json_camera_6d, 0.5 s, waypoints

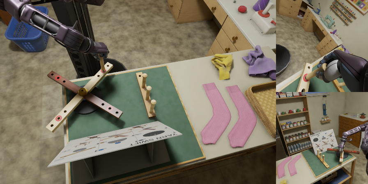R -178 -165 847, -4 50 86, 80 -50 33, 10, tips 13 27 104, 20 49 105, 5 51 104, -9 36 47, -18 35 42. Base. Camera 1678, 4 -51 -86
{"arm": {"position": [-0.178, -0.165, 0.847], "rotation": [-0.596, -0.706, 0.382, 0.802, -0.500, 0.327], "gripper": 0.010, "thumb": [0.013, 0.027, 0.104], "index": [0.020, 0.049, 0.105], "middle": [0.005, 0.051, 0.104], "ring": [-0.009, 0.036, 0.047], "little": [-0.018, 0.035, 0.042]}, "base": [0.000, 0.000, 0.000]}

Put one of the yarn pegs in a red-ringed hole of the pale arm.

{"arm": {"position": [-0.178, -0.161, 0.855], "rotation": [-0.596, -0.703, 0.388, 0.802, -0.499, 0.329], "gripper": 0.000, "thumb": [0.013, 0.038, 0.100], "index": [0.019, 0.044, 0.103], "middle": [0.005, 0.046, 0.103], "ring": [-0.009, 0.036, 0.046], "little": [-0.018, 0.035, 0.042]}, "base": [0.000, 0.000, 0.000]}
